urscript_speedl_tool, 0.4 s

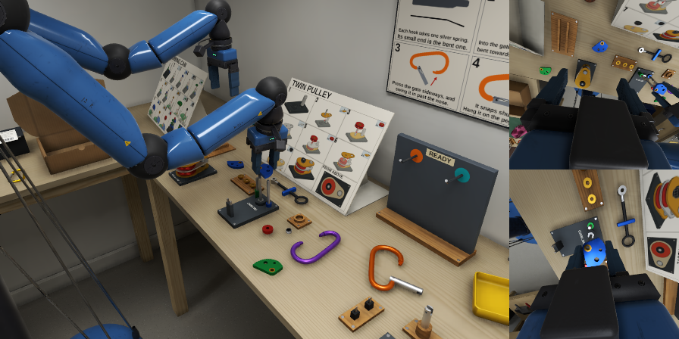R 6 517 930, -9 98 19, 89 0 46, 41. L -110 381 1196, 0 100 0, 63 0 -78, 94. Base. Camera 652, -2 49 87, 100 4 0

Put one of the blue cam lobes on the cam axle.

speedl(in_tool([-0.008, -0.001, 0.049, 0.00, 0.00, 0.00]), a=5) # right
rq_move(166) # right
speedl(in_tool([0.000, 0.000, 0.000, 0.00, 0.00, 0.00]), a=5) # left
rq_move(0) # left
set_base([0.000, 0.000, 0.000])
